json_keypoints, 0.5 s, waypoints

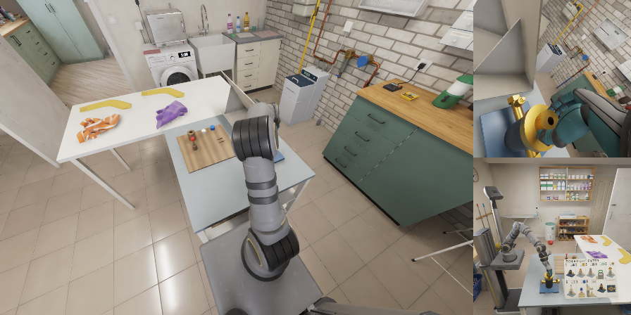R 484 -298 152, 1 3 -100, 44 -90 -2, 30, tips 13 18 104, 18 61 106, 3 61 105. Base. Head -26 50. Camera 9 125 696, 58 -28 -77, -44 -90 0
{"arm": {"points": [482.5, -301.5, 271.5, 472.5, -275.8, 152.0, 494.6, -321.0, 151.0], "thumb": [13.0, 18.2, 104.2], "index": [17.6, 61.3, 105.5], "middle": [3.1, 60.9, 104.6]}, "base": [0.0, 0.0, 0.000], "head": [-0.454, 0.872]}

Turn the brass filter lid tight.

{"arm": {"points": [485.8, -299.7, 272.1, 493.8, -283.8, 152.1, 478.2, -316.9, 152.2], "thumb": [13.1, 18.5, 104.6], "index": [17.9, 60.8, 105.5], "middle": [3.1, 60.3, 103.9]}, "head": [-0.452, 0.872]}
